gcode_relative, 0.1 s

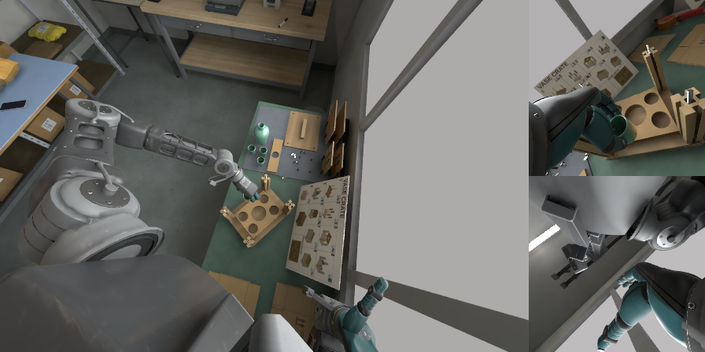R 255 -161 636, 67 20 72, -68 -23 70, 96, tips 15 -12 123, 21 106 124, 4 106 125, -13 107 122. L 294 240 170, -2 2 -100, -19 98 2, 36, tips 15 -22 124, 24 -74 125, 7 -73 125, -10 -43 56. Base. Head 45 69. Camera 200 39 943, 26 26 -93, 71 -71 0

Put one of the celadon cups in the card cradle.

T2 G91 G1 X-15.6 Y-20.2 Z-5.3 A0.2 B0.1 C-1.0 S20.6
T2 M100 (index) 0.2 -1.0 0.1
